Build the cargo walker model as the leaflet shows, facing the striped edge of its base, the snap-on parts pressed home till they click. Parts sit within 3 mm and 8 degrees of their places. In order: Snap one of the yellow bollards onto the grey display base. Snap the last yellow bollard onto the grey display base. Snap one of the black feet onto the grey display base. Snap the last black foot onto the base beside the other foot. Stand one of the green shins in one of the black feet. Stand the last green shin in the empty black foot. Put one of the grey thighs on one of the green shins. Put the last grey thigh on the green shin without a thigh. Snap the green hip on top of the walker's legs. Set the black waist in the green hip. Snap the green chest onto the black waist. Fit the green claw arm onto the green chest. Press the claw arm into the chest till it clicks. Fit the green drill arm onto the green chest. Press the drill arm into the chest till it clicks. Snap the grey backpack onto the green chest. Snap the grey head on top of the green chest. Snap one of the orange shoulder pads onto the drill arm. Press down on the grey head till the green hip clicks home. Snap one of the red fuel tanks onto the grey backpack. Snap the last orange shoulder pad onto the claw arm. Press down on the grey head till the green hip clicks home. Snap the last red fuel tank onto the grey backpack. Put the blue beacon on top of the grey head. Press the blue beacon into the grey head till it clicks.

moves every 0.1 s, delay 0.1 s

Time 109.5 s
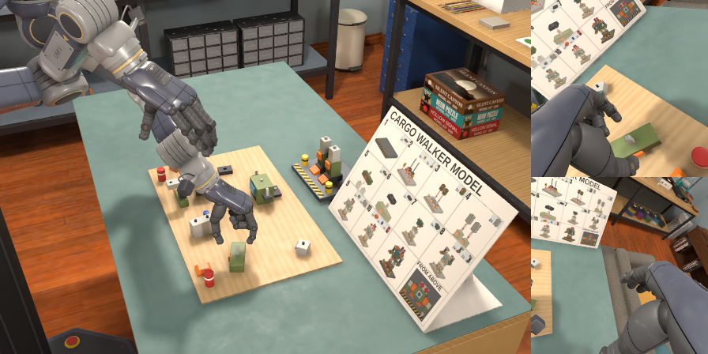C535 R461626452500600500597500476096t515488623i521606624m504606625r487607622l472604602e397622501 L480713485500598483400500501029t515484624i515423625m506457574r490460566l479461559e425663568

L499527499m500500501r500500501
L499522499e497504497
L499514500
L499506500
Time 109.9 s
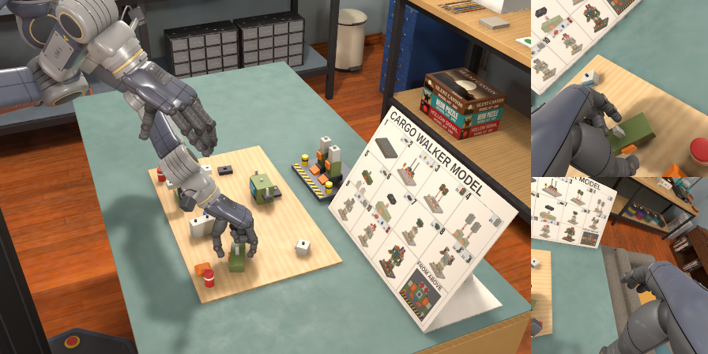C535 R461626452500600500597500476096t515488623i521606624m504606625r487607622l472604602e397622501 L481723485500598483400500501032t515485624i515421625m506457575r490460566l479461560e423665567

hold
hold
Lt500495500i500504500
hold
Lt500495500i500505500
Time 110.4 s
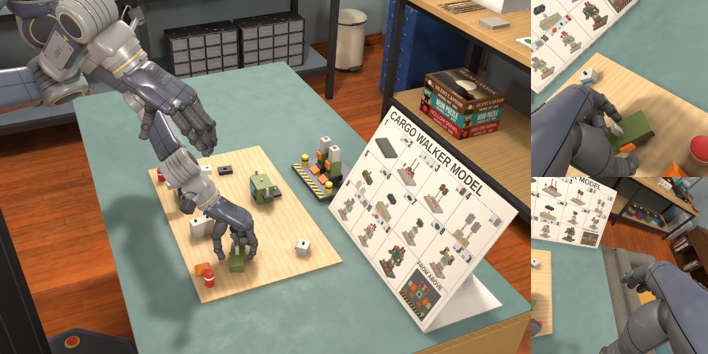C535 R461626452500600500597500476096t515488623i521606624m504606625r487607622l472604602e397622501 L480723485500598483400500500027t515482624i515423625m506457575r490460566l479461560e423666567

Lt500496500i500504500
Lt500496500i500504500
Lt500496500i500504500
Lt500496500i500504500
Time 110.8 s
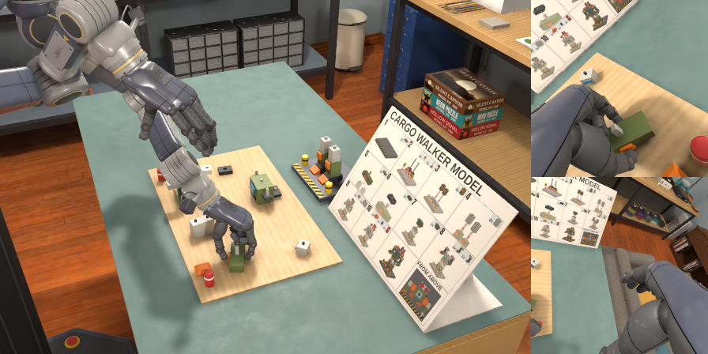C535 R461626452500600500597500476096t515488623i521606624m504606625r487607622l472604602e397622501 L480723485500598483400500500020t515478625i515428625m506457575r490460566l479461560e423666567

Lt499500500i500499500
Lt500495499i500504499m500500499r500500499
Lt501490498i501510498m500500497r500500497l500500498
Lt501486497i501514497l501500497
L499494500m500500497r500500497
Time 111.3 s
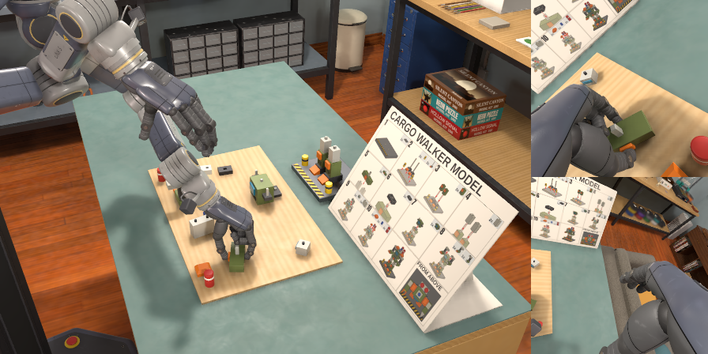C535 R461626452500600500597500476096t515488623i521606624m504606625r487607622l472604602e397622501 L480723485500598483400500500019t515476624i515429625m506457572r490460564l479461558e423666567

L500489501t501486497i502513498m500500497r500500497l501499497
L504485506m500500497r500500497
L509484513500498500500i502513497m500500497r500500497l500500498
L517483524500496500500m500500497r500500497l500500498e503491513
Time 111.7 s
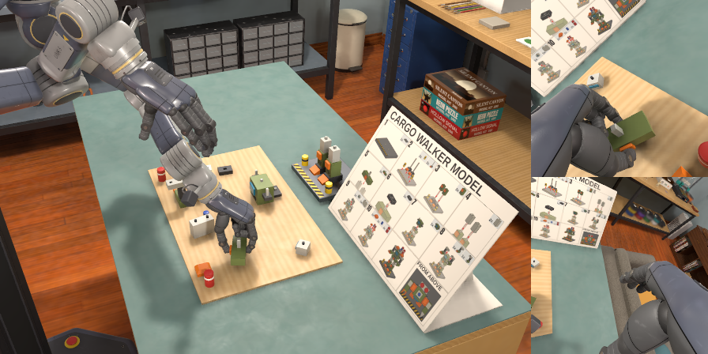C535 R461626452500600500597500476096t515488623i521606624m504606625r487607622l472604602e397622501 L483717488500598483400500499018t515476624i516429625m506456569r490460561l479461555e424664569

L524483534500495500500e503488518
L528482540500494500500m500500497r500499497l500499498e502487519
L530481542500493500500e502486518
L530481542501493500500m500500497l500499498
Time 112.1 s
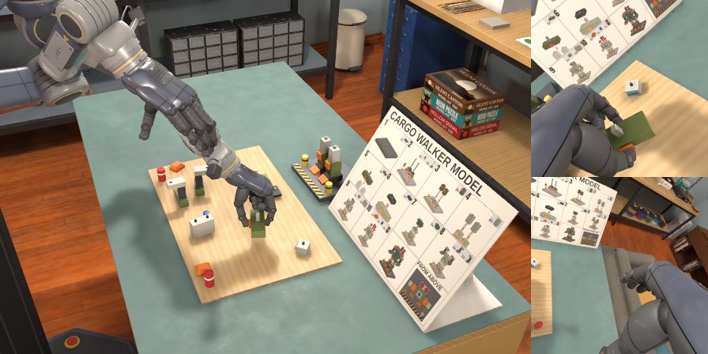C535 R461626452500600500597500476096t515488623i521606624m504606625r487607622l472604602e397622501 L495710505502598482401500490018t515476624i515430625m506456565r490459558l479460553e424658578

L530480542501494500500
L530481542500494500500m500499498r499499499l500499499e503485514
L530481542500493500500e505483513
L530480542500493500500e506483510
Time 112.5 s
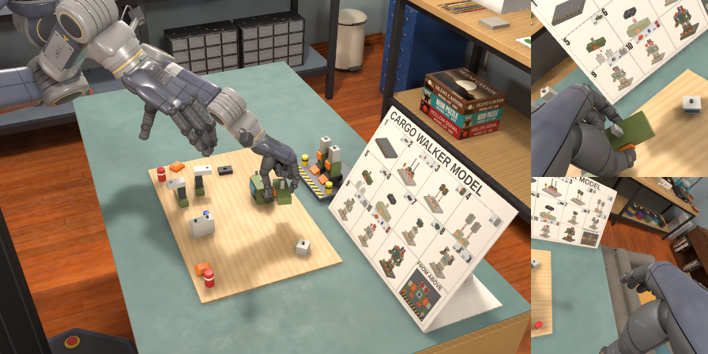C535 R461626452500600500597500476096t515488623i521606624m504606625r487607622l472604602e397622501 L509701524503599483402499480019t515476624i515430625m506456563r490459557l478459551e426652584

L530480543500493499500m500499500r500498499l500499500e506484508
L530480542500493499500e508484506
L530480542500493500500e510483504
L530480542501494500500e511482502
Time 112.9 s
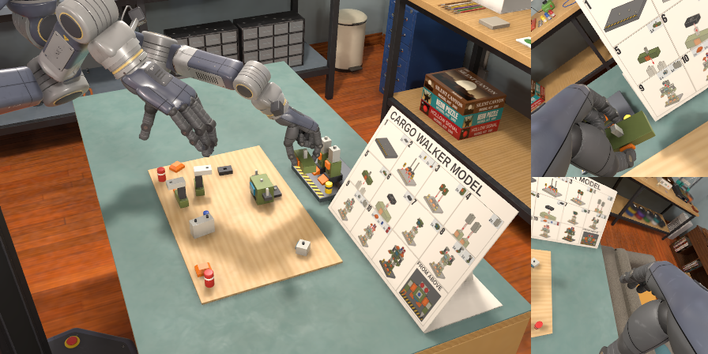C535 R461626452500600500597500476096t515488623i521606624m504606625r487607622l472604602e397622501 L524693544505598483405499470019t515476624i515430625m506455563r490457556l478458551e429644587

L529481541501494499500e512482499
L526484537500494499500e511485497
L522490531500495499500e511489495
L513503520500496499500
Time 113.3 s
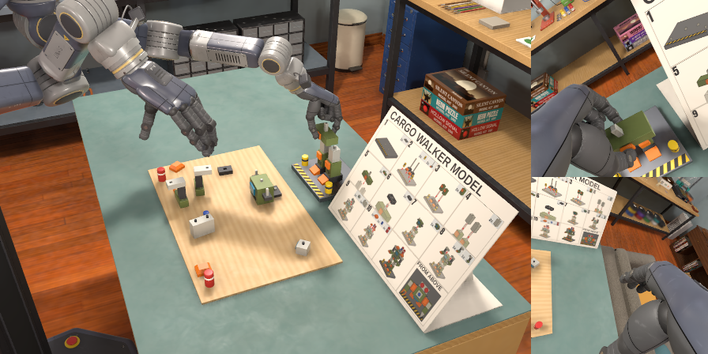C535 R461626452500600500597500476096t515488623i521606624m504606625r487607622l472604602e397622501 L536687561506598484408500462019t515476624i515430625m506455563r490457556l478458551e434638587

L506513510
L501513503501499500500
L499509500
hold
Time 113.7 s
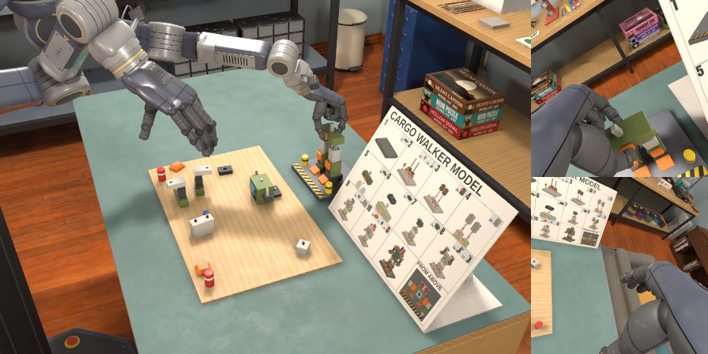C535 R461626452500600500597500476096t515488623i521606624m504606625r487607622l472604602e397622501 L538692564507599484408500460019t515476624i515430625m506455563r490457556l478458551e434639585

hold
hold
hold
L498500499
L498501498501499499500
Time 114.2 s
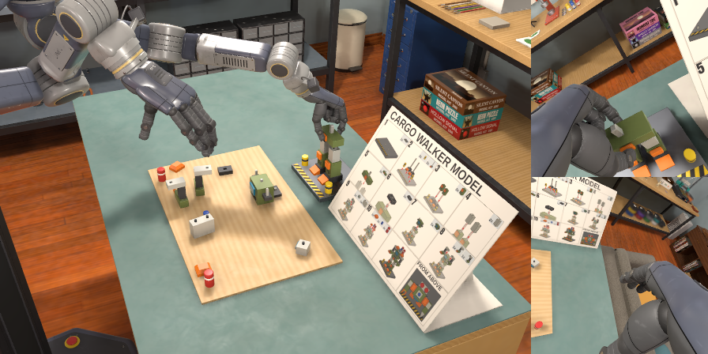C535 R461626452500600500597500476096t515488623i521606624m504606625r487607622l472604602e397622501 L538693564507599484408500460019t515476624i515430625m506455563r490457556l478458551e434640585

L498502499
L498502499
L498503499
L498503499
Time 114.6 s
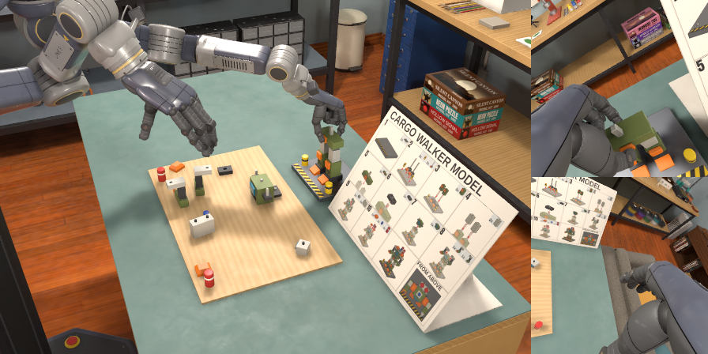C535 R461626452500600500597500476096t515488623i521606624m504606625r487607622l472604602e397622501 L538694563508599485409501459019t515476624i515430625m506455563r490457556l478458551e434640584

hold
L499500499t502486497
L499500499
hold
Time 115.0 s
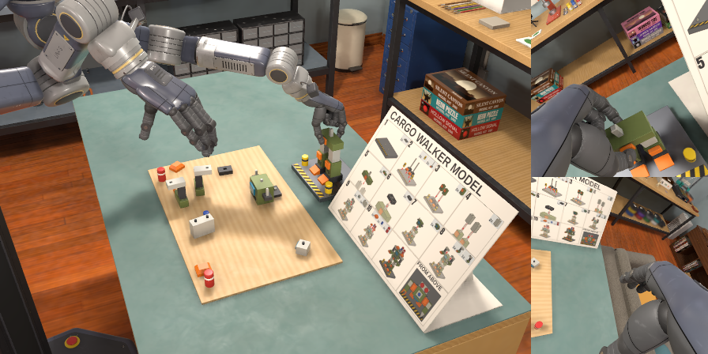C535 R461626452500600500597500476096t515488623i521606624m504606625r487607622l472604602e397622501 L538695563508599485409501459019t515476624i515430625m506455563r490457556l478458551e434641584

hold
Lt502481495i502517496
L499503500t504469489i504529490m500501501r500500501l501501501
L499507500t505460483i506537484
L499508499t505459482i506537483
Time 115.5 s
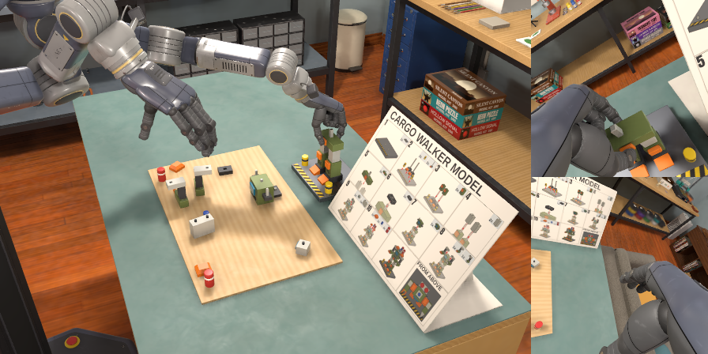C535 R461626452500600500597500476096t515488623i521606624m504606625r487607622l472604602e397622501 L538696563508599485409501459018t516476624i515431625m506456564r490457557l478459552e434641584

L499510500t505459482i507538483m500499499r500500499l500500499
L499512500500500501500
L499514500
L499515500
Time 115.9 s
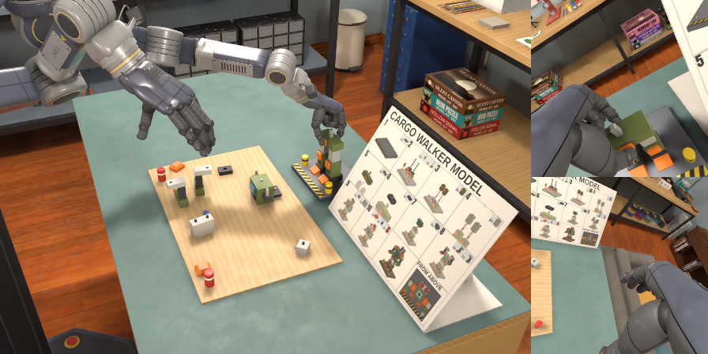C535 R460626452500600500597500476096t515488623i521606624m504606625r487607622l472604602e397622501 L538696563509598485409502460018t516475624i514430625m506455563r490457556l478459551e434642583

L499515500
hold
hold
L498509500500500501500t502478494i504521494
L496505500500500500500t500499500i500501500
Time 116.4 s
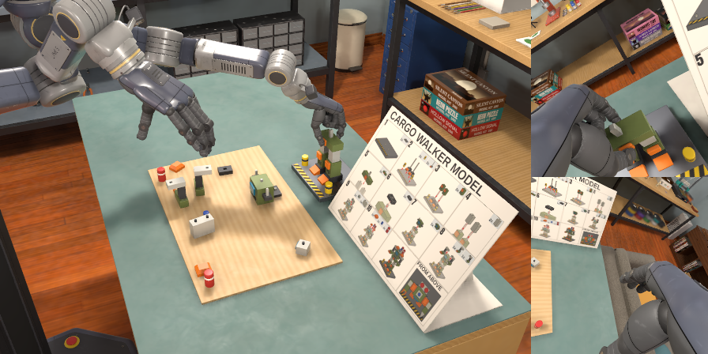C535 R460626452500600500597500476096t515488623i521606624m504606625r487607622l472604602e397622501 L538696563509598485408502460018t516475624i515430625m506455563r490457556l478459551e434642583

L496504500t500502500i500499500
Lt500503500i499498500
L496498499t500503500i500497500
L497488499t500508500i500493500m500501503r500501502l500501501
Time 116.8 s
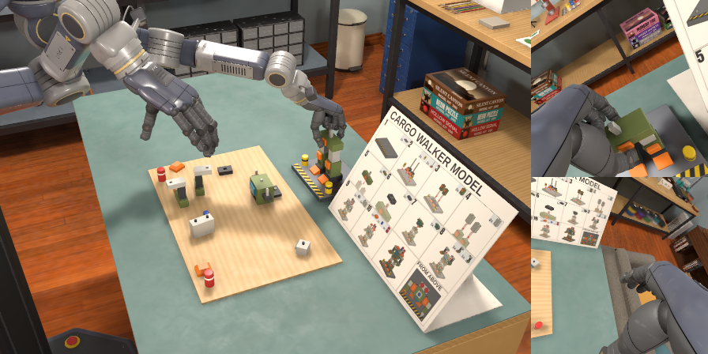C535 R462626452500600500597500476096t515488623i521606624m504606625r487607622l472604602e397622501 L538697563508598485408501460023t516479624i514427625m506455563r490457556l478459551e433643584

L497475499i500492500m500501506r500503503l501502505
L495467499500499500500t499505500i500495500r500502506l500501504
L488472500501494500500t499501500i501500500m500500506r500501504e498489509
L477482501502487501500m500500505l500500502
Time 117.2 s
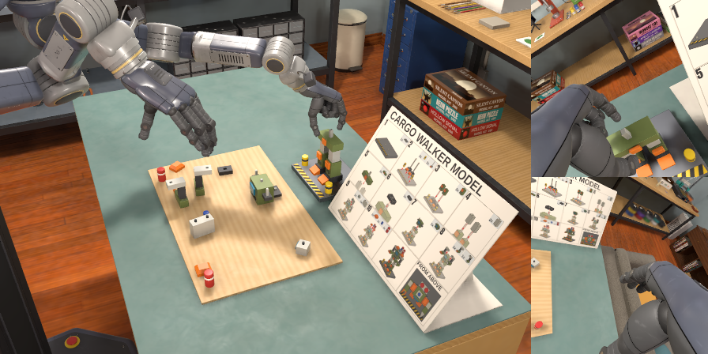C535 R461626452500600500597500476096t515488623i521606624m504606625r487607622l472604602e397622501 L535686564509599486410502456032t515485624i515420625m506456569r490460561l478460555e432639588

L464496502502479502500m500501505r500500502
L453508503502473503500i500501500
L447513504503470503500r500500502l501500502e487515503
L445513504503469504500r500500502e489515500
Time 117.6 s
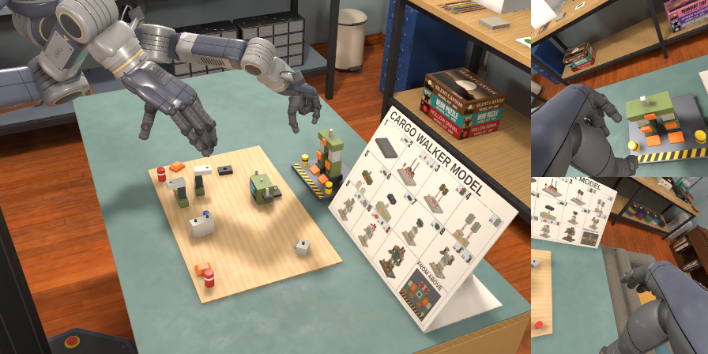C535 R461626452500600500597500476096t515488623i521606624m504606625r487607622l472604602e397622501 L516687566511599493433502425031t515485624i515422625m506457574r490460563l478460557e425644591

L445514504502468504500r500500502e491517495
L446515504501468505500r500500502l500500502e491518493
L446515504501468505500e491519492
L446515504501468505500e489521491
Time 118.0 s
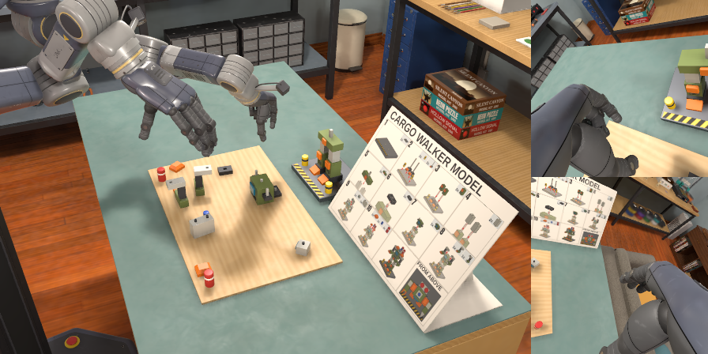C535 R461626452500600500597500476096t515488623i521606624m504606625r487607622l472604602e397622501 L492694568507600499476501403031t515485624i515422625m506457574r490460565l479461559e420652589

L449517503500470505500e490513496
L453521503500473505500e498487513
L461529503500478504500e501482516
L471535504500483503500e495500504
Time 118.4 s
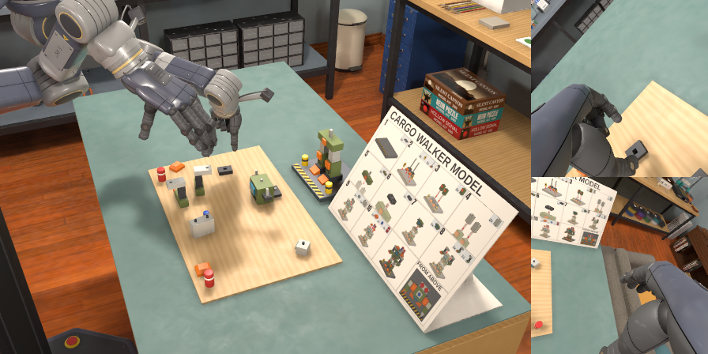C535 R461626452500600500597500476096t515488623i521606624m504606625r487607622l472604602e397622501 L472703570502600501516500401031t515485624i515422625m506457574r490460566l479461559e417651592

L483537502499490503500e493512495
L493533499e496511493
L498523499
L499511499
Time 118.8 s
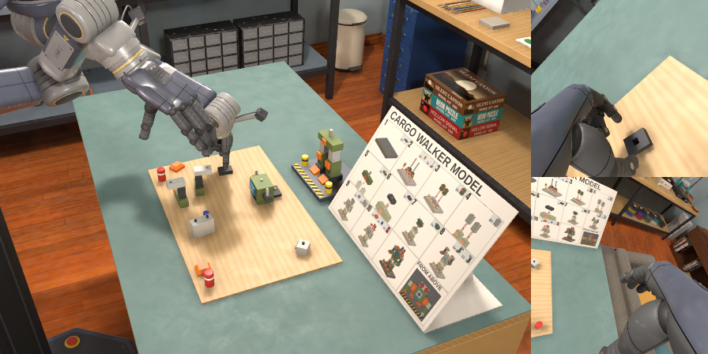C535 R461626452500600500597500476096t515488623i521606624m504606625r487607622l472604602e397622501 L468718570500600500525500403031t515485624i515422625m506457574r490460566l479461559e414656590

L499504499
hold
hold
L499503499t500498500i500502500
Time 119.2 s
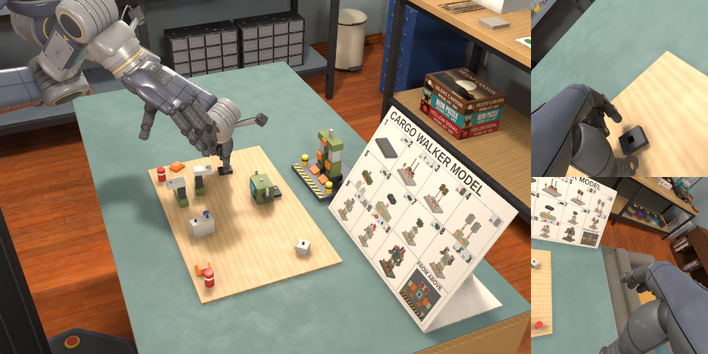C535 R461626452500600500597500476096t515488623i521606624m504606625r487607622l472604602e397622501 L468719570500600500525500403031t515485624i515422625m506457574r490460566l479461559e414656590

L500507499t500497500
L500509499t501493500i501507500m500500499r500500499l500500499
L500508499t500499500i500501500m500500501r500500501l500501500
L499504499t500495499i500506499m500500499r500500499l500500499
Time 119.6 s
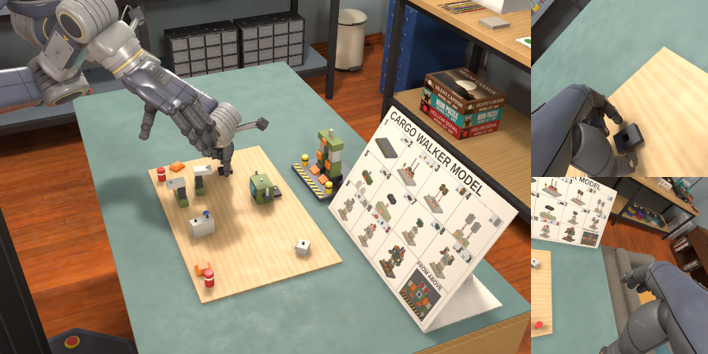C535 R461626452500600500597500476096t515488623i521606624m504606625r487607622l472604602e397622501 L469723570499600500525500403023t515480624i516427625m506457574r490460565l478461559e414658588

Lt499500500i499500500m500500501r500500501l500500501
L499499500500499499500t500496500i500504500m500500499r500500499l501500500
Lt501491499i501508499m500500497r500500498l501500498
Lt500501500i500499500m500500501r500500501l501500500
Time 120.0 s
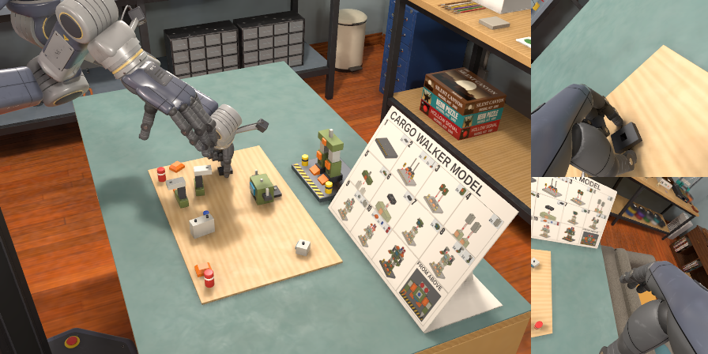C535 R461626452500600500597500476096t515488623i521606624m504606625r487607622l472604602e397622501 L469723570500600500526500403018t515476624i515431625m507457573r490460565l479461559e414658588

Lt500499501i500501501r500500501l500500501
Lt499499501i499501501m500500502
hold
Lt500495500i500506500
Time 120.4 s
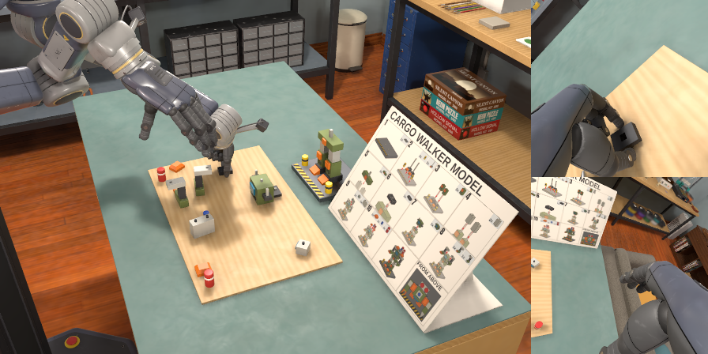C535 R461626452500600500597500476096t515488623i521606624m504606625r487607622l472604602e397622501 L469723570500600500526500403015t515474625i515432626m507457574r490460566l479461560e414658588

Lt500495500i500505500
Lt500495500i500506500
Lt501495499i501505499
Lt501490497i502510497m500500497r500500497l500500498
L499499499t501485495i502515495l501500497
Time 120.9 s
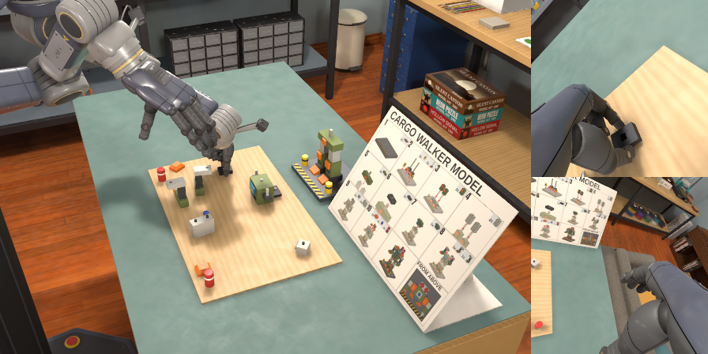C535 R461626452500600500597500476096t515488623i521606624m504606625r487607622l472604602e397622501 L469723570500600500526500403011t515472625i515435626m507457574r490460566l479461560e414658588

L499494499i502514495m500500497r500500497
L500488499500501500500t501484495i502515495m500500497r500500497l501499497
L507483499500505500500t501484496m500500497r500500497
L515480498500510500500m500500497r500500497l500500498e513485504
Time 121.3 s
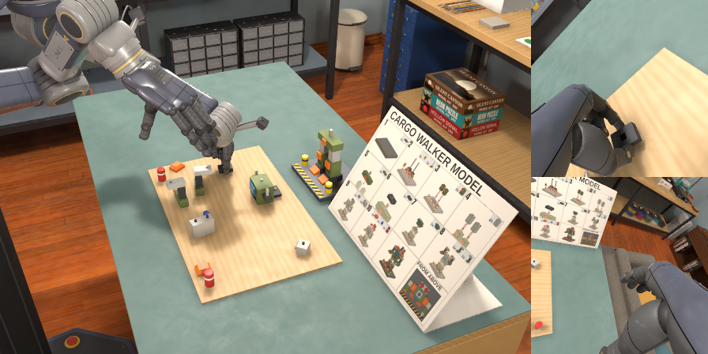C535 R461626452500600500597500476096t515488623i521606624m504606625r487607622l472604602e397622501 L470720570500600500524500403010t515471624i515436625m507457570r490460562l479460556e415656589

L528476496500517500500m500500497r500500497l500500498e520479503
L540473495500524500500e523475502
L546471495500527500500m500500497r500499497l500499498e523473502
L548469495500529500500e521472502
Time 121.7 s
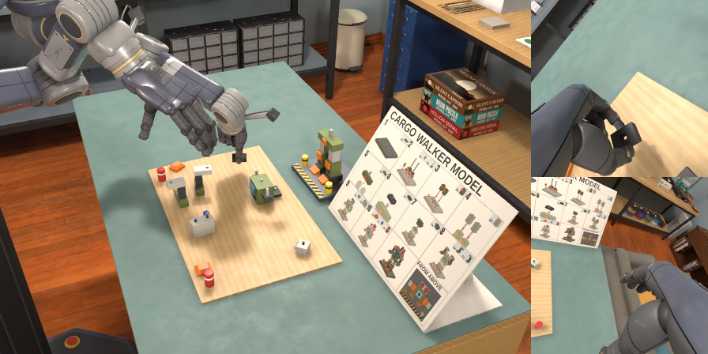C535 R461626452500600500597500476096t515488623i521606624m504606625r487607622l472604602e397622501 L484709569500600500494500400010t515471624i515436625m507457567r491460559l479460553e425645591

L548468495500529499500e518472501
L548468495500529499500m500499498r499499499l500499499e516473500
L548469495500529499500e514475499
L548469494500529499500e513477497
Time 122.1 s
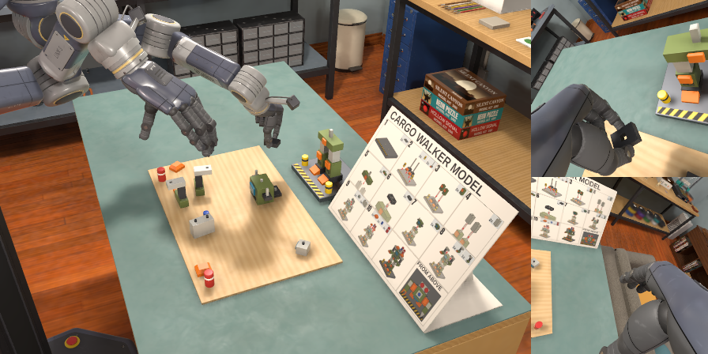C535 R461626452500600500597500476096t515488623i521606624m504606625r487607622l472604602e397622501 L507696567499600500451500413010t515471624i515436625m507456564r490459557l478459552e432633591

L548468494500529499500m500499499r500498499l500499499e512479495
L548469495499529499500e513482492
L544473496499527499500e513484490
L537480497500523499500
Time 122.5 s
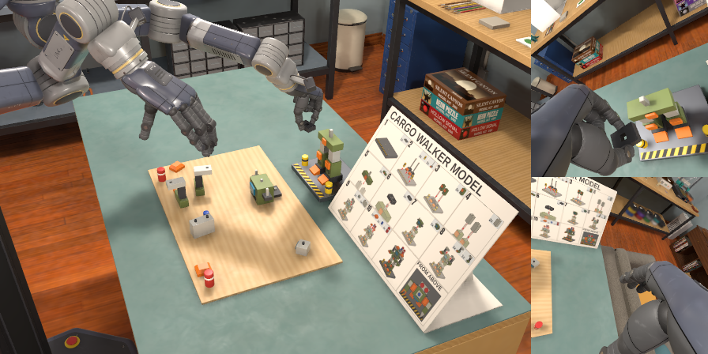C535 R461626452500600500597500476096t515488623i521606624m504606625r487607622l472604602e397622501 L529682564499600500418499442011t515471624i515436625m507455563r490457556l478458551e438624587

L525495498500515499500
L513510498500508499500
L504514499500504499500
L499510500
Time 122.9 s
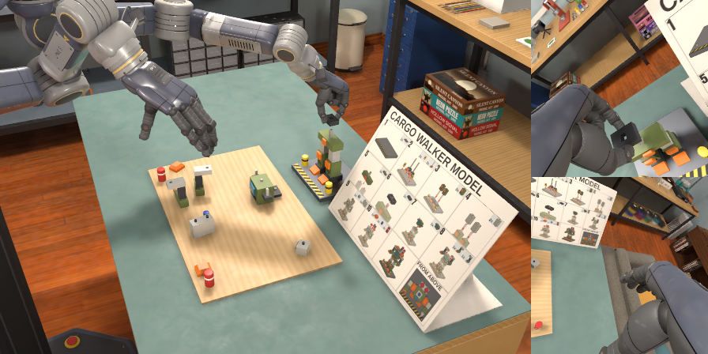C535 R461626452500600500597500476096t515488623i521606624m504606625r487607622l472604602e397622501 L539682563499600500408499460011t515471624i515436625m507455563r490457556l478458551e441625583

L498504500
hold
hold
L498502499500499501500
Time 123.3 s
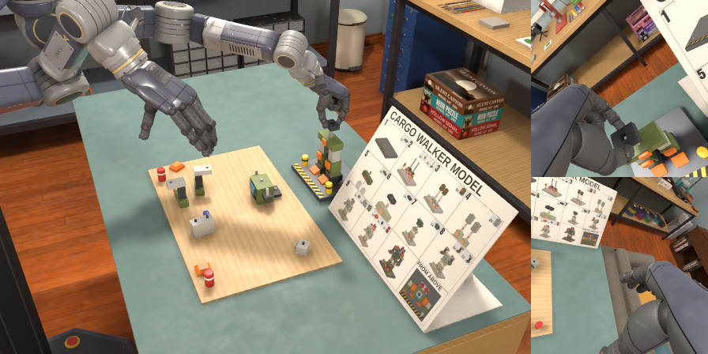C535 R461626452500600500597500476096t515488623i521606624m504606625r487607622l472604602e397622501 L539684564500600500408500461011t515471624i515436625m507455563r490457556l478458551e441626583

L498504499500498501500
L498503499500498501500
L498502500
L498502500
